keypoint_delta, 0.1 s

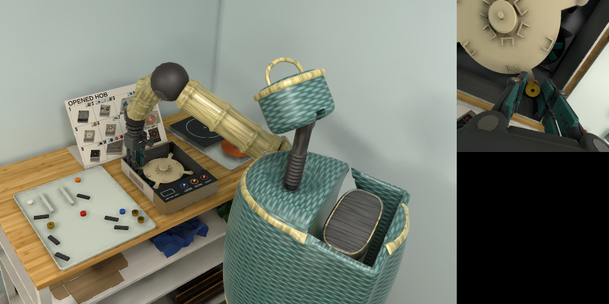R -276 1163 1553, 0 100 0, -65 0 -76, 30. Base. Camera 1233, 6 57 82, 100 -10 0

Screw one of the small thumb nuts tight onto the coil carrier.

R500499500486501509513501492 B500500500
